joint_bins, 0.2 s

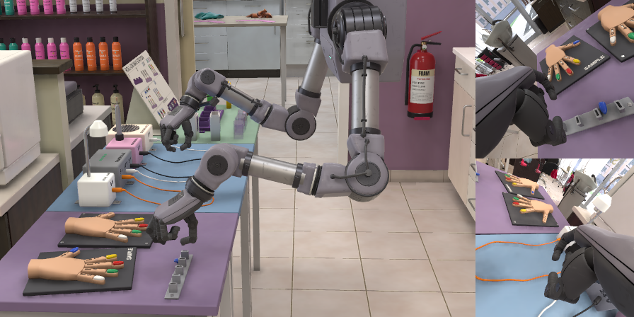R joints 11 0 112 27 -89 -28, 503 -183 120, 1 12 -99, 79 60 8, 10, tips 16 29 109, 22 64 109, 5 43 74, -11 40 66, -27 38 59. L joints -3 30 109 23 -66 14, 477 413 83, 2 -1 -100, -100 -6 -2, 17, tips 16 -24 109, 23 -69 109, 5 -44 74, -11 -40 67, -27 -38 60. Torso joints 498. Base. Camera 346 1871 739, -1 -95 -30, -100 2 -2

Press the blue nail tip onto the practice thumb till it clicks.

128 129 128 129 128 128 26 128 128 128 128 128 128 128 128 128 128 128 128 128 128 128 128 123 128 126 128 124 47 128 128 128 128 128 128 128 128 128 128 128 128 128 128 128 128 128 128 128
